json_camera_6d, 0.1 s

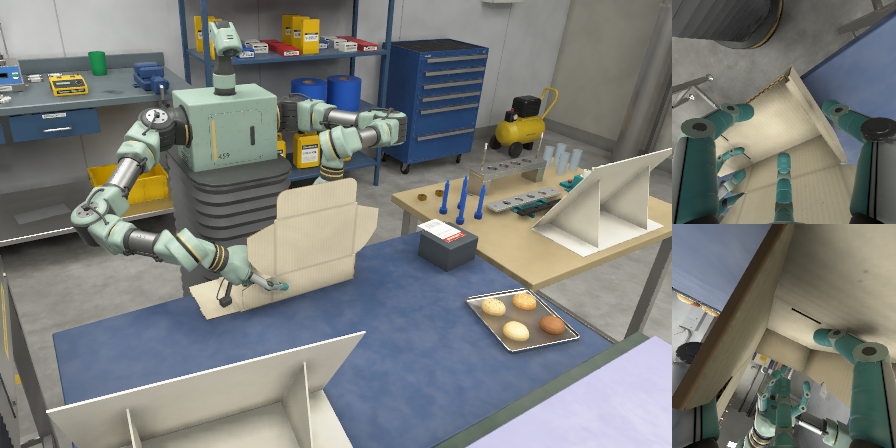R -147 126 1267, 75 29 59, -43 -46 78, 77, tips 0 -47 147, 40 23 146, -41 24 147. L -35 16 1375, -15 90 42, 90 -5 43, 84, tips 0 56 147, 40 -23 147, -40 -23 146. Base. Camera 764, 4 -88 -47
{"right": {"position": [-0.147, 0.126, 1.267], "rotation": [-0.502, 0.836, 0.222, -0.428, -0.463, 0.776], "gripper": 0.077, "thumb": [0.000, -0.047, 0.147], "index": [0.040, 0.023, 0.146], "middle": [-0.041, 0.024, 0.147]}, "left": {"position": [-0.035, 0.016, 1.375], "rotation": [-0.408, -0.441, 0.800, 0.901, -0.052, 0.431], "gripper": 0.084, "thumb": [0.000, 0.056, 0.147], "index": [0.040, -0.023, 0.147], "middle": [-0.040, -0.023, 0.146]}, "base": [0.000, 0.000, 0.000]}

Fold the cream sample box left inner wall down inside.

{"right": {"position": [-0.150, 0.141, 1.278], "rotation": [-0.499, 0.840, 0.215, -0.430, -0.455, 0.779], "gripper": 0.107, "thumb": [0.000, -0.043, 0.147], "index": [0.086, 0.032, 0.136], "middle": [-0.041, 0.024, 0.147]}, "left": {"position": [-0.039, 0.016, 1.359], "rotation": [-0.063, -0.455, 0.888, 0.991, 0.076, 0.109], "gripper": 0.081, "thumb": [0.000, 0.048, 0.147], "index": [0.042, -0.024, 0.146], "middle": [-0.042, -0.024, 0.146]}, "base": [0.000, 0.000, 0.000]}
